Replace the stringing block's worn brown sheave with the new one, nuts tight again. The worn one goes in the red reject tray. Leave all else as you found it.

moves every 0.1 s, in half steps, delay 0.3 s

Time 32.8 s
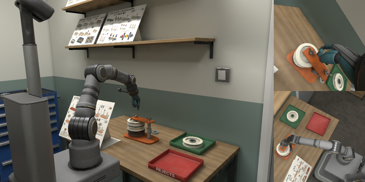C511 R495594586490598485555518582000t528565579i524592602m505534554e451526503

hold
hold
R503510497
R503522497
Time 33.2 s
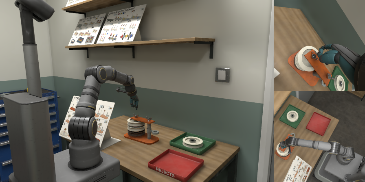C511 R493594589490598485555518582000t528565579i524592602m505534554e450527505

R503538497e494506511
R501548498
R501546498
R500538497
R491524498
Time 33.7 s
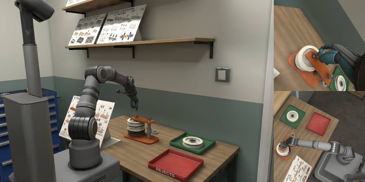C511 R493597589490598485555517582000t528565579i524592602m505534554e450527505

R481512497
R475504495
R474500491
R477498486
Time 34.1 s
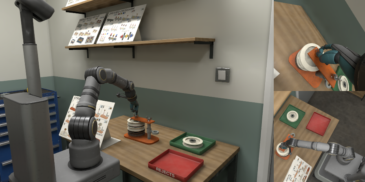C511 R493603589490598485555517582000t528565579i524592602m505534554e450528507

R480500483
R484500482
R485498480i502496502
R488498480i502494502
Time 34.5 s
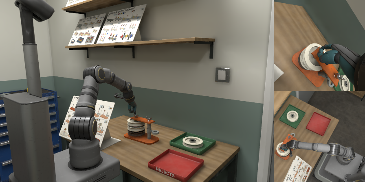C511 R489604588491599486555517582000t528565579i523594601m505534554e448527506

R491498480i502492504
R492498478i502489505
R494498479i502485507
R494498479i502482509
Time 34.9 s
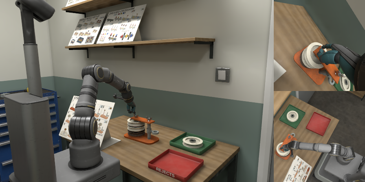C511 R487604587491599486555517581000t528565579i523602597m505534554e447525504

R495498481i501480510
R497498479i500477511
R497498479i499475511
R497498479i497473512
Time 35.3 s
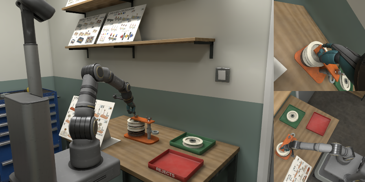C511 R487604585490598486555517581000t528565579i525608594m505534554e446524503

R500498482i496475510
Ri497483504
Ri498500500
Ri499510497
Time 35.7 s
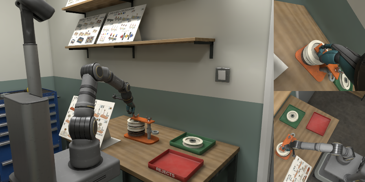C511 R486604582490598485555518582000t528565579i527591602m505534554e446523501

Ri500514496
hold
hold
R509498495
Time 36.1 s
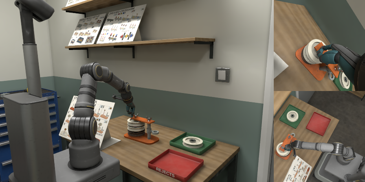C511 R487604581490598485555517582000t528565579i524582605m505534554e446523501

R516498487i500506498
R524498484i500507498
R530498483i499508498
R539498491i498509497
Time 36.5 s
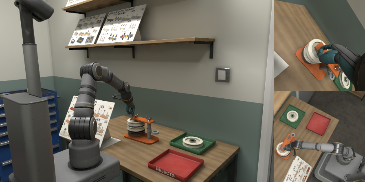C511 R486604581490598485555518582000t528565579i524586604m505534554e446523500

R547498500i498510497
R550498518i498512495
R546498538i500513495
R523498560i501509496
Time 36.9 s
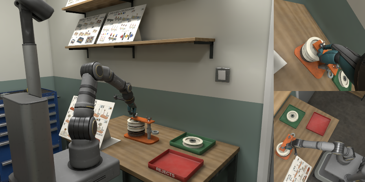C511 R490604578491598485554518582000t528565579i525587604m505534554e448522499

R494498570i502507497
R459498552i502504498
R434498523i502504498
R434498479i502501499
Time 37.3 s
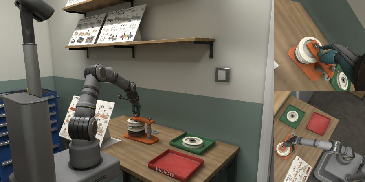C511 R496604583490598485555518582000t528565579i522596601m505534554e451526504

R452498445i503499500
R495498431
R535498436i502495502
R565498468i500493503
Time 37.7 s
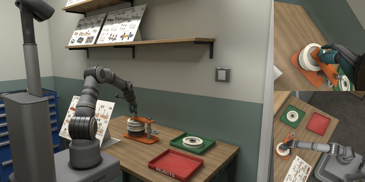C511 R489604588490598485555517582000t528565579i523602598m505534554e448527506

R574498504i498492504
R555500543i495493504
R524502564i494496502
R486506561i492502500
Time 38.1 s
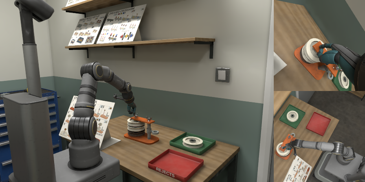C511 R490603580491599486554517582000t528565579i530599598m505534554e448523500

R454508543i493506499
R439508504i498517497
R440508469i501522496
R477508440i501519495
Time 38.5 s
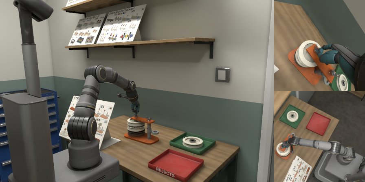C511 R495602585491599486554517583000t528565579i527576605m505534554e451527505

R516506433i501511496
R554500457i502502499
R573498490i502498501
R560498534
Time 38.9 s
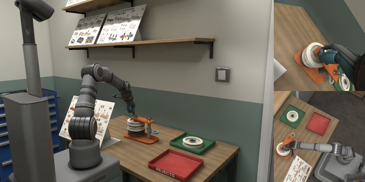C511 R487603586491599486555516582000t528565579i521590603m505534554e446524502

R536498563i501499501
R492498566
R454500553i500503499
R432498513i501502499
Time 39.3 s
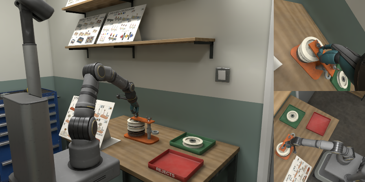C511 R493603580490598486554517582000t528565579i524592602m505534554e450524501

R432498475i502502499
R460498441i503502499
R499498426
R540498442
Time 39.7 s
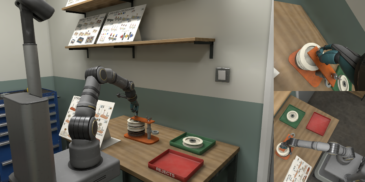C511 R491603589490598485555518582000t528565579i522592603m505534554e449528506

R567498472e521504499
R568498518i498497501
R552500551i498497501
R512500567i498500500
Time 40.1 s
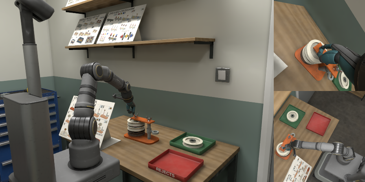C511 R488603580491599486555517582000t528565579i527596600m505534554e447522499

R472500562i498503499
R439498530i498504498
R428498492i499504498
R449498455i501503499
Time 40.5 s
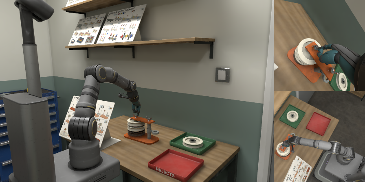C511 R496602583490598485554518582000t528565579i526588603m505534554e450527505

R481498432
R518498437i502500500
R543500455i501498501
R551500480i499497501
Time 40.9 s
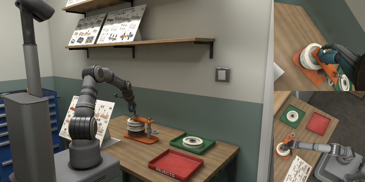C511 R488602587491599486555517582000t528565579i522595600m505534554e446526504

R545500499
Ri497497502
R519500505i497497501
Ri497498501
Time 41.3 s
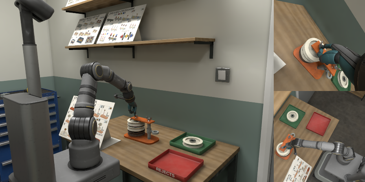C511 R490602579491599486554517582000t528565579i527595600m505534554e447523499

Ri497500500
hold
Ri498502500
hold
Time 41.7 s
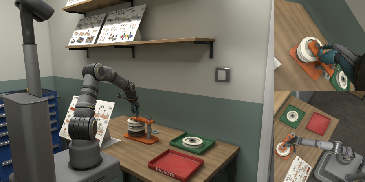C511 R494602580490598485554517582000t528565579i524589603m505534554e449524501

R501496496i499503499
R498492496i500503499
R498480496
R498466499i501503499
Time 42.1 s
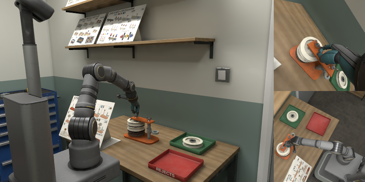C511 R494602580491598486555517582000t528565579i523590603m505534554e449524501

R500440503505500497500
R501424514509500495500i501501499
R504436539515500492500
R508462569517500488500i501499500
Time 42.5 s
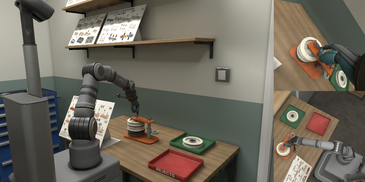C511 R494600579491598485555517582000t528565579i523592602m505534554e449523500

R510490581517500488500
R509508580516500490500
R507512563512500492500
R506510546511500493500
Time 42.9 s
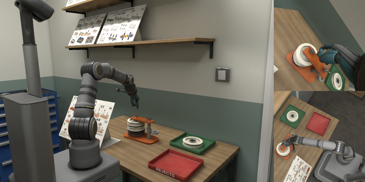C511 R494591583493599490555512583000t528565579i524593601m505534554e448522499

R504506527
hold
R502502504
hold
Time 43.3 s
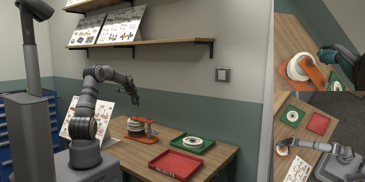C511 R495592595499600498556503583000t528565579i524592602m505534554e448527505

hold
hold
hold
Rt500495507i499500501m500499504
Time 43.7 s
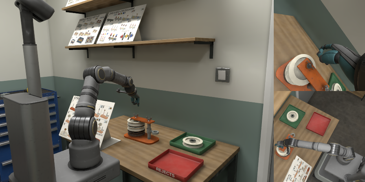C511 R496593597500600500556500583000t528565579i524592602m505534554e448527506

Rt497477520i497499502m500500520
Rt492446527i495497502m499522545
Rt489436519i494496502m499550547
Rt488447507m499550532
Rt491466497m500535510
Rm500519500
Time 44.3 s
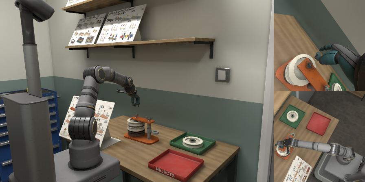C511 R496593597500600500556500583003t526547597i522592603m505533574e448527506

hold
hold
hold
hold
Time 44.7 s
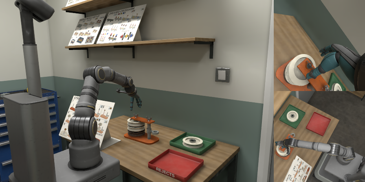C511 R496593597500600500556500583080t514493604i518589604m504583606e448527506

R503508497500502500500t499508501i500496501m500496500
R505520497500504500500t499514501i500491501m500491500
R505538497t500516501i500488501m500488500
R504550498t500513500i500488500m500488500
R501556498t500512500i500489500m500488500
